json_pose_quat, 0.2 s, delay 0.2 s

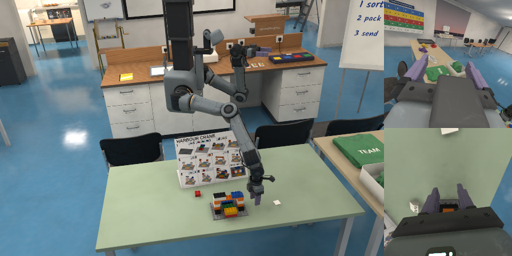R 536 -540 806, 0 1 -100, 55 -84 0, 44. L 518 127 1421, 99 -15 2, -15 -99 3, 94. Base. Camera 636 -1854 2014, -27 82 -50, 96 28 -6
{"right": {"position": [0.536, -0.540, 0.806], "rotation": [0.002, -0.958, -0.286, -0.002], "gripper": 0.044}, "left": {"position": [0.518, 0.127, 1.421], "rotation": [0.065, 0.700, -0.045, 0.710], "gripper": 0.094}, "base": [0.000, 0.000, 0.000]}

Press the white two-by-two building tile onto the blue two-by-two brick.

{"base": [0.026, 0.011, 0.000]}
